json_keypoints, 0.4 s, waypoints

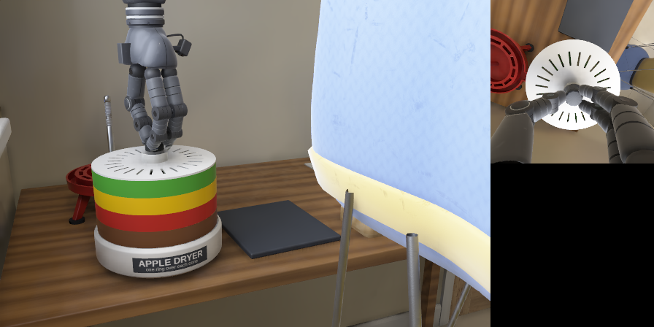R 626 165 219, 0 -1 -100, -97 -24 1, 21, tips 0 -22 176, 15 21 177, -15 23 178. Base. Camera -141 389 400, 85 -44 -28, -46 -89 0
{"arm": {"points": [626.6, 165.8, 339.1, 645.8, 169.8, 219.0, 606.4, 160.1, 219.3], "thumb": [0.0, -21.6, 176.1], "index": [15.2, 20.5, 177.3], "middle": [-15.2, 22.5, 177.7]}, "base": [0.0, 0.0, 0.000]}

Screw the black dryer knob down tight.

{"arm": {"points": [625.5, 164.4, 339.0, 635.3, 157.8, 219.0, 614.0, 171.9, 219.1], "thumb": [0.0, -7.6, 170.5], "index": [15.2, 11.0, 173.8], "middle": [-15.2, 11.2, 174.1]}}
